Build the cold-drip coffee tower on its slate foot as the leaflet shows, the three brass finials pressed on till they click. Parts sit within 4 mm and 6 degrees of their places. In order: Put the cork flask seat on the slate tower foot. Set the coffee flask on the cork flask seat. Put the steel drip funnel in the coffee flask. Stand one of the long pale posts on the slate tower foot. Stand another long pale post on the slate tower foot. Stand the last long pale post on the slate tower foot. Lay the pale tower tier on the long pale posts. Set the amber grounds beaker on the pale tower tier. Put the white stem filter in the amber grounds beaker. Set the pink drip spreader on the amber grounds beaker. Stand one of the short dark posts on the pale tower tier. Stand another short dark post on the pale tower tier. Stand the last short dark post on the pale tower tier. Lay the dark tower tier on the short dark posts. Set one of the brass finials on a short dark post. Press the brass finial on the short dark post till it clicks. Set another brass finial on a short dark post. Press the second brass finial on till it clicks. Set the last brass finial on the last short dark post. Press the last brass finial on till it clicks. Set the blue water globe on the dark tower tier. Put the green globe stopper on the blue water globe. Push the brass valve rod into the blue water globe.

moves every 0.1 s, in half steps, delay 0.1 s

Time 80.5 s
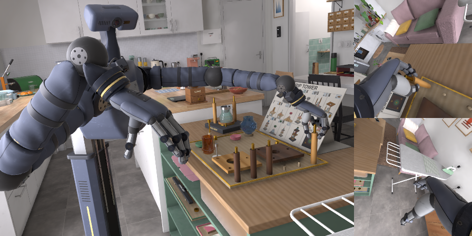C514 R488549378500600500597500474096t515488623i521606624m504606625r487607622l472604602e406555390 L627593505500600500408500538020t515471625i524436626m506436625r490460566l478460559e544536566

L500498500t501482494i499510497m500509497l501500497
L500488500t501484495r500500497
L498474501r500500497l501499498
L496454508l500500498
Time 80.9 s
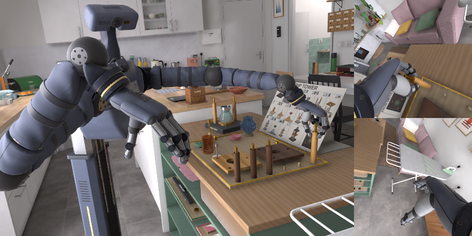C514 R488550378500600500597500474096t515488623i521606624m504606625r487607622l472604602e406555390 L627592505500600500408500538014t515468624i524438625m506438625r490460563l479460557e544535566

L491440521r500500497l500500498
L480440548500496500500l500500498
L468446574500492500500r500499497l500499498
L462454592500488500500e488460607
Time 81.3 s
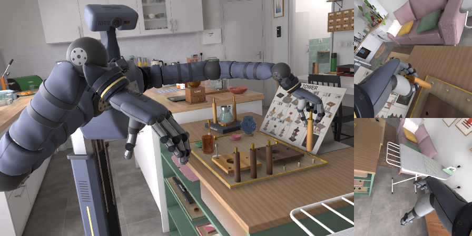C514 R488550378500600500597500474096t515488623i521606624m504606625r487607622l472604602e406555389 L624580512501600500407501536014t515468624i524438625m506438625r490460560l479460554e545529575

L459462597500484500500r500499498l500499498
L458468596500482503500
L458472596500480503500
L458472596501480502500t502485495r500499499l500499499
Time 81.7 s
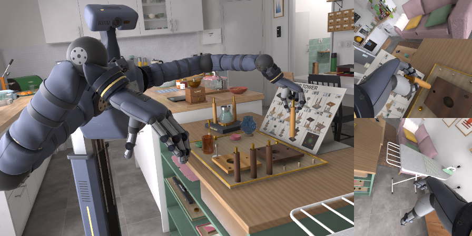C514 R488549378500600500597500474096t515488623i521606624m504606625r487607622l472604602e406555390 L615572532501600500403501525014t515468624i524438625m506438625r490459557l478459552e540522598

L458474599501478502500e459484582
L458476599501478502500e457486576
L458478599501476502500r499499499e451492575
L458478599501474502500e450494568
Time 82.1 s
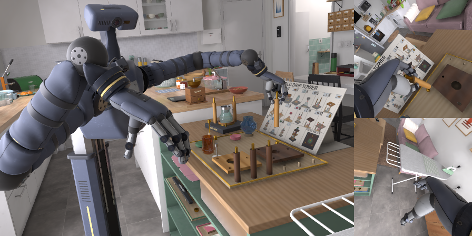C514 R488549378500600500597500474096t515488623i521606624m504606625r487607622l472604602e406555390 L606566553501600500400501509014t516467624i524438625m506438625r490458556l478458551e531519616

L458480599500474503500
L458480599500476503500
L456480600501476502500
L456482600501474502500
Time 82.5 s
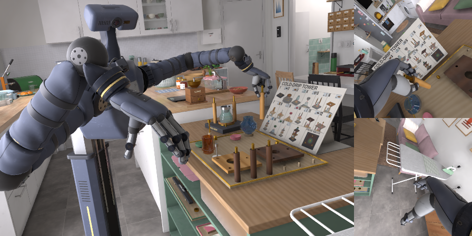C514 R488550378500600500597500474096t515488623i521606624m504606625r487607622l472604602e406555390 L597562574501600500401501490014t516467624i524438625m506438625r489457556l478458551e519520631

L458484599500474500500
L459488600500476500500
L456490600501476502500
L456494600501476502500
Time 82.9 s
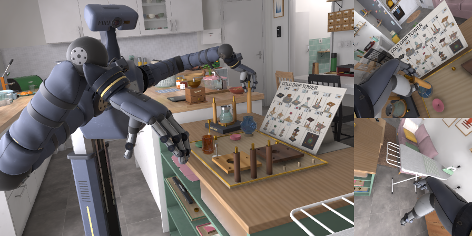C514 R488549378500600500597500474096t515488623i521606624m504606625r487607622l472604602e406555390 L587559596501600500404501471014t516467624i524438625m506438625r489457556l478458551e506523642

L458496599501478502500
L458502599501480502500
L458508599501480502500
L459520597500482500500
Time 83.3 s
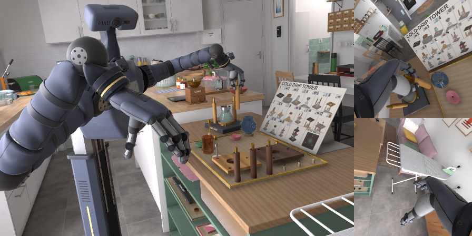C514 R488549378500600500597500474096t515488623i521606624m504606625r487607622l472604602e406555390 L578558617501600500410501456014t516467624i524438625m506438625r489457556l478458551e491528650

L461530593500484500500
L463548583501486502500e435530513
L468562571501490502500e444532508
L479568549500494500500e457520505
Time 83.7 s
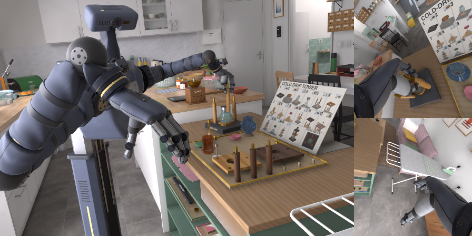C514 R488550378500600500597500474096t515488623i521606624m504606625r487607622l472604602e406555389 L569567637500600501416500446014t516467624i524438625m506438625r489457556l478458551e476534654

L488566529
L493552514
L497532505
L500516500
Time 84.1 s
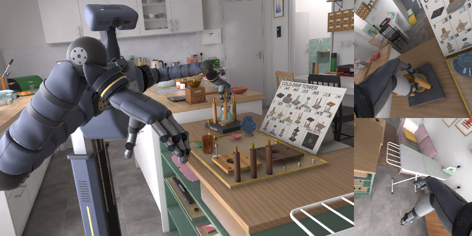C514 R488549378500600500597500474096t515488623i521606624m504606625r487607622l472604602e406555390 L566579643500600500417500445014t516467624i524438625m506438625r489457556l478458551e469537655

hold
hold
hold
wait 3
L497506500503500497500
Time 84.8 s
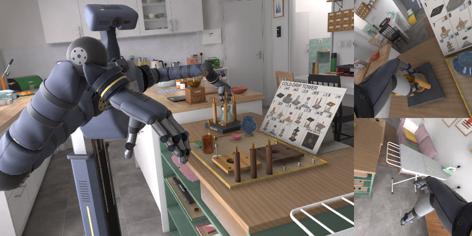C514 R488549378500600500597500474096t515488623i521606624m504606625r487607622l472604602e406555390 L567581643500600500417500445014t516467624i524438625m506438625r489457556l478458551e469537655

L494512500503500495500
L496512498
L499510498
L499510498
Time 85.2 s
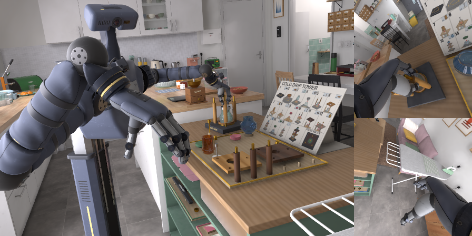C514 R488549378500600500597500474096t515488623i521606624m504606625r487607622l472604602e406555390 L566582642503600502417503445014t516467624i524438625m506438625r489457556l478458551e467537655

L500508500
L500508500
L500508500
L500510500
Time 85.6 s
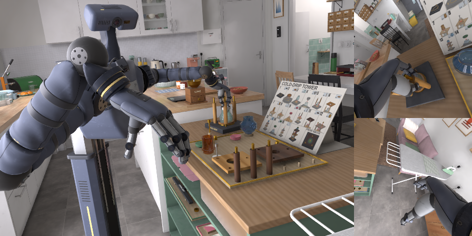C514 R488549378500600500597500474096t515488623i521606624m504606625r487607622l472604602e406555390 L566585642503600502417503445014t516467624i524438625m506438625r489457556l478458551e467537655

L500512500
L498516501
L498516501
L500512500
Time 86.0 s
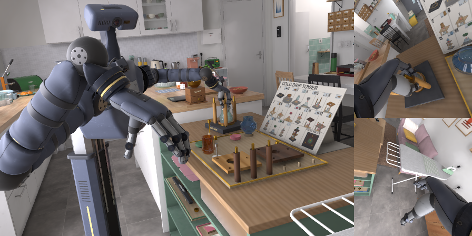C514 R488549378500600500597500474096t515488623i521606624m504606625r487607622l472604602e406555390 L566587642502600502417503445014t516467624i524438625m506438625r489457556l478458551e467537655

L500508500
hold
hold
L500500500t501493498i499505499m500504498
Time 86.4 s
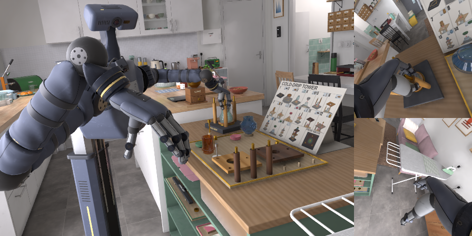C514 R488550378500600500597500474096t515488623i521606624m504606625r487607622l472604602e406555390 L566589642503600502417503445014t516467624i524438625m506438625r489457556l478458551e467537655

Lt499500500i500501500m500501500
L500498500t500501500i500498500m500498500
Lt500502500i500497500m500497500
L500498500t500503500i500496500m500496500
L500494500t500508500i500492500m500492500r500501502l500501501
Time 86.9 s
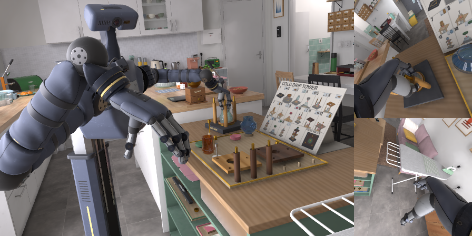C514 R488549378500600500597500474096t515488623i521606624m504606625r487607622l472604602e406555390 L566589642503600502417503445019t516470624i524436625m506436625r489457556l478458551e467537655

L500486500t500516500i500484500m500484500r501503503l501502504
L500474500t500522500i500479500m500479500r500502506l500501503
L500456500i499484500r500501504l501502505
L500438497l500500503e504506499
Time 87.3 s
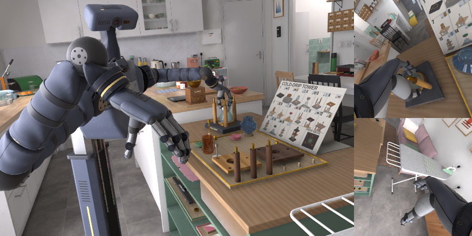C514 R488549378500600500597500474096t515488623i521606624m504606625r487607622l472604602e406555390 L566585642503600502417503445057t515489624i524417626m506417625r490460560l478459554e467537655

L499430477r500500502l500500503e514504498
L500434453500502500500r500500502l500500502
L499460425501504502500
L498490405501504502500r500500502
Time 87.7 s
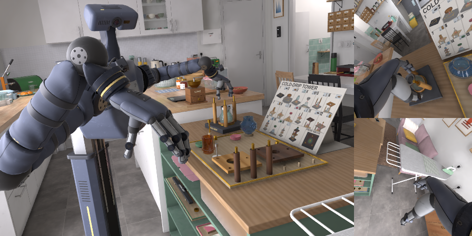C514 R488549378500600500597500474096t515488623i521606624m504606625r487607622l472604602e406555390 L566571635503600502416504445068t515495624i523412625m506412625r490460563l478460558e470537655

L498508395500506500500r500500502l501500501
L498514395500506500500r500500502
L498520395498506501500
L499522396498508501500l500501501
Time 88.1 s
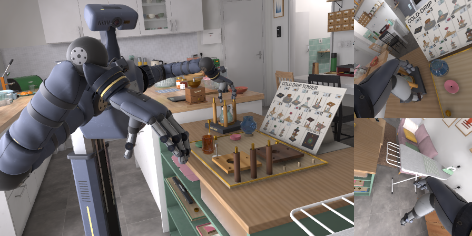C514 R488549378500600500597500474096t515488623i521606624m504606625r487607622l472604602e406555390 L565572613503600503414504449068t515495624i523412625m506412625r490460565l479460559e480533653

L499524396498510501500
L497524398498510501500
L497526398498508501500e580480461
L497526398498508501500e583474453
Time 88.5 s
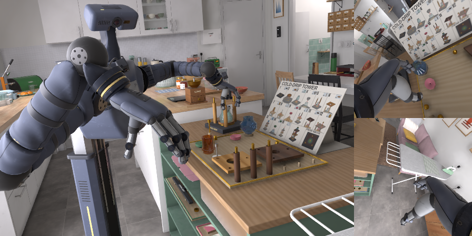C514 R488549378500600500597500474096t515488623i521606624m504606625r487607622l472604602e406555390 L565578590502600502411503455068t515495624i523412625m506412625r490460566l478461560e496529648

L497526398498510501500
L497528398500510503500
L497530398500510503500
L499530399498510501500
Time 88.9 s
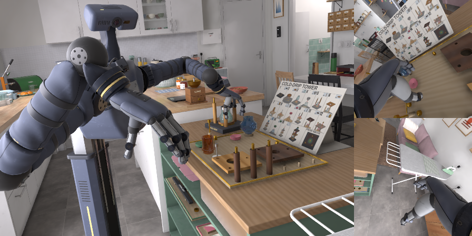C514 R488549378500600500597500474096t515488623i521606624m504606625r487607622l472604602e406555390 L565584568501600502408501461068t515495624i523412625m506412625r490460566l478461560e515524636

L497530400499508498500e571500417
L496530399500508500500e567502409
L499532399498508501500e559506408
L499534399498508501500
